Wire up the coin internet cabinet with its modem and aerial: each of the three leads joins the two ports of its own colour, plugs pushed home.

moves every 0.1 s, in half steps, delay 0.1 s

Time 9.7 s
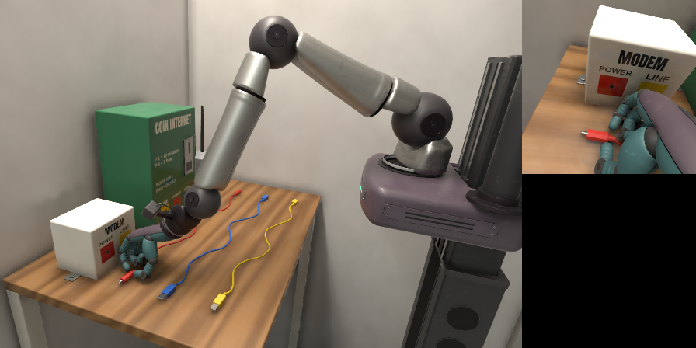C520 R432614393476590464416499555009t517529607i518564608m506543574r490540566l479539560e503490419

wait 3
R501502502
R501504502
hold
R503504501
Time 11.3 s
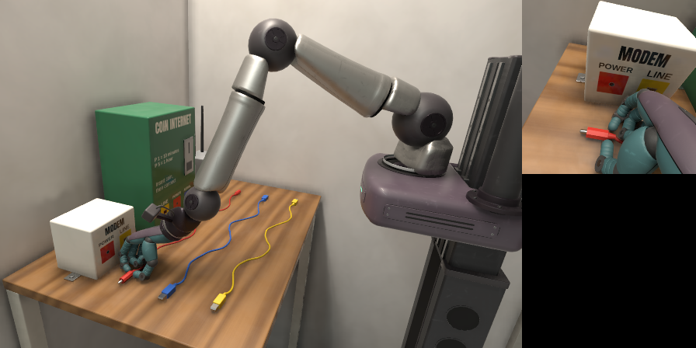C520 R432615393476590464416500555004t518533606i518561608m506543574r490540566l479539560e502491419

Ri501495500
Rt500501500
Rt500500499i500499499r500500499
Rt500505497i500495496m500500497r500500497l500500498
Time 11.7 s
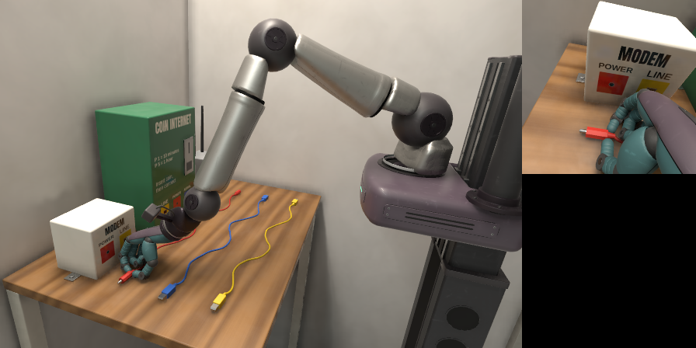C520 R432615394476590464416499555001t518534606i519557608m506543574r490540566l479539560e502491419

Rt501509495i502491494
Rt500506497i501494497m500500497r500500497l501500497
Rt500503500i500497500m500500497r500500497
Rt500503500i500497500m500500497l501501497
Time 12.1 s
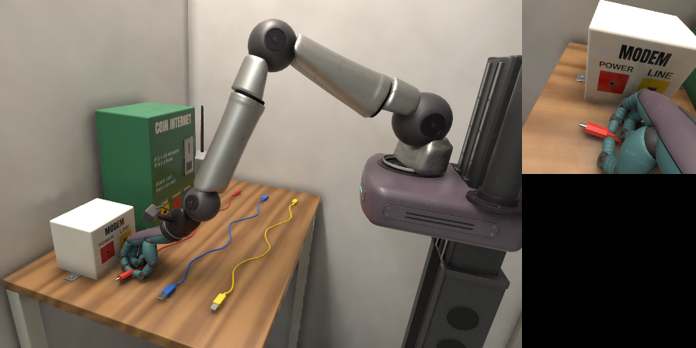C520 R432615393476590464416500555000t518537604i519555605m506543571r491540563l479539557e502491419

Rm500500497r500500497
Rt501504499i501496499m500500497l500500498
Ri501495498m500500497r499500497l500500498
hold
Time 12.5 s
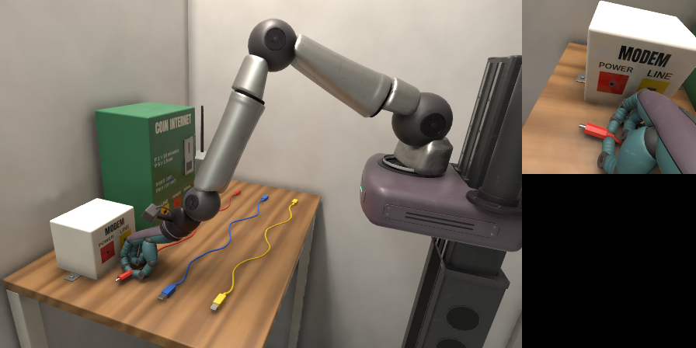C520 R432615393476590464416500555000t518536606i519555607m507543567r491540560l479540554e502491419

Rt500505498m500500497r500501498l500500498
R503490501500502500500
R506476501500508500500
R509454499500516500500t501505498m500501499r499501499l500501499
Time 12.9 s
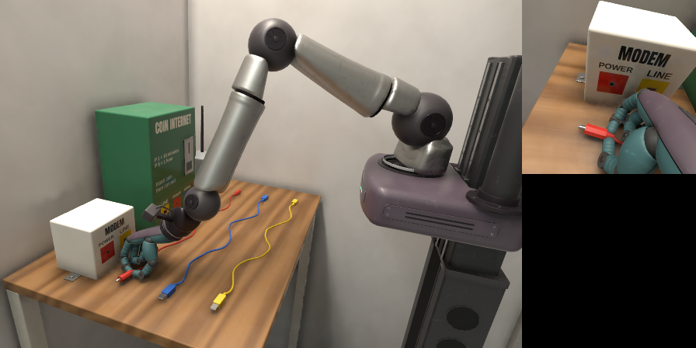C520 R432615393476590464417500555000t517536606i519554607m507544564r491541558l479540552e502491419

R512432497498526501500
R517424493498536501500
R518430495499544503500i501494498r500501499l500501499
R520446494501548502500m500501500
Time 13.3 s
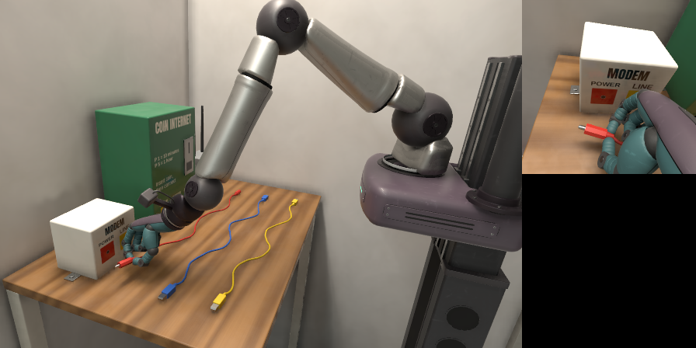C520 R434605393471590468426500567000t517536606i519554607m507544563r490541557l478541552e506483413

R520462494501550502500t501507497i501493497r500502499
R520474494500550500500t501509496i500492496
R520482494498550501500t502511495i501491495
R522490493498550501500t502509496i502492496
